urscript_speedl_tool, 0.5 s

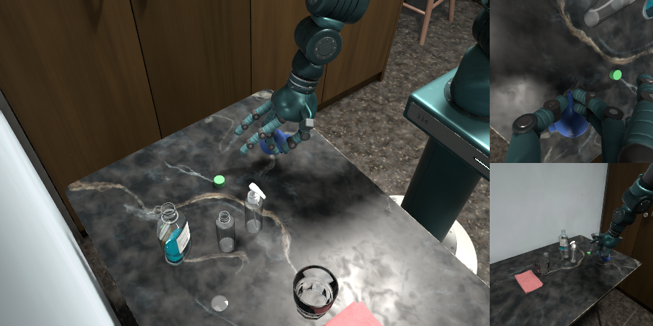R 63 772 683, -26 93 -24, -95 -29 -9, 6, tips 0 -14 144, 35 89 140, 12 9 147, -12 11 146, -35 89 139. Camera 862, -1 77 63, 100 2 0

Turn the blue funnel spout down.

speedl(in_tool([-0.009, -0.013, 0.049, 0.08, -0.96, -0.47]), a=5)
rq_move(255)
set_thumb([0.000, 0.000, 0.000])
set_index([0.000, 0.000, 0.000])
set_middle([0.000, 0.000, 0.000])
set_ring([0.000, 0.000, 0.000])
set_little([0.000, 0.000, 0.000])
